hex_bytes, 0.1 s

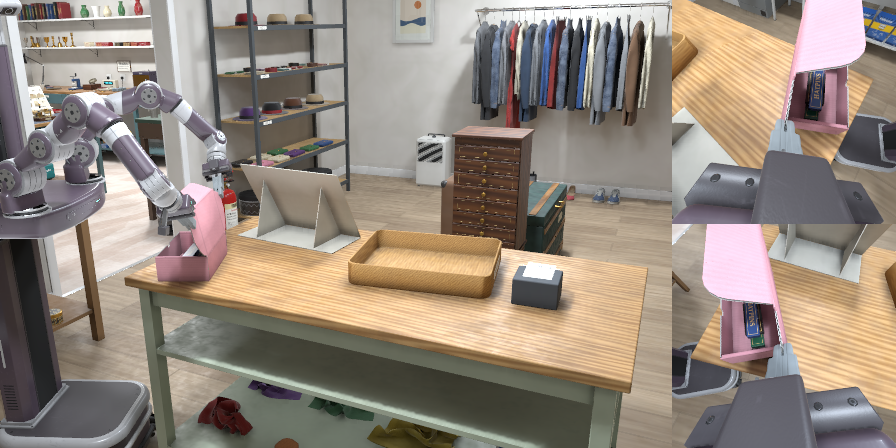R -435 535 1767, 21 69 69, 98 -18 -11, 2. L -414 535 2115, 13 70 -70, -98 19 2, 2. Base. Camera 1514, -1 30 96, 100 2 0

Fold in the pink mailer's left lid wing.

7F87DE8027637F0894FFC80681D8038A780A767FFF800800800
